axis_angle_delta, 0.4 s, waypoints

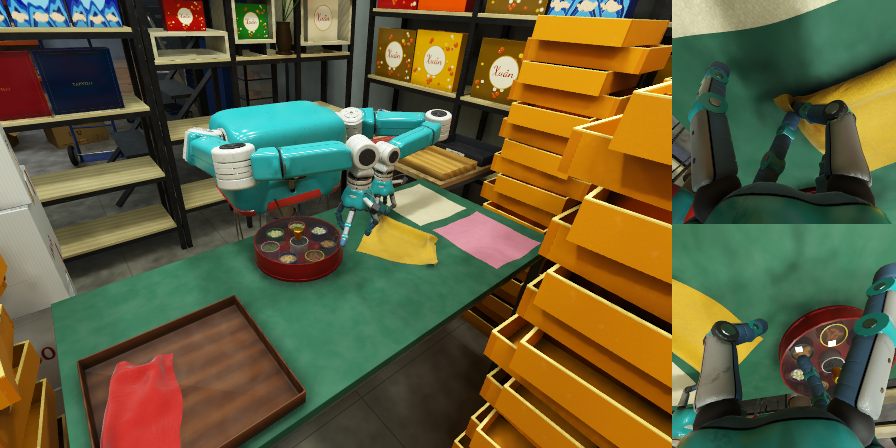R 484 -29 141, 0 0 -100, -85 -53 0, 50, tips 0 -32 123, 96 0 108, 0 32 123, -96 0 108. L 305 231 32, -1 1 -100, 85 53 0, 0, tips 0 22 122, 75 0 122, 0 13 118, -83 0 119. Base. Camera 1097 -560 648, -68 52 -52, 59 81 4

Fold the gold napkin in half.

right position: -0.9 2.2 -1.4; rotation: 0.01 0.10 0.99 0.5; thumb: 0.0 0.0 0.0; index: 0.0 0.0 0.0; middle: 0.0 0.0 0.0; ring: 0.0 0.0 0.0
left position: 0.0 0.0 0.0; thumb: 0.0 -2.4 -1.3; index: 0.1 0.0 0.0; middle: 0.0 2.7 -2.9; ring: -0.1 0.0 0.0
base: 0.0 0.0 0.0
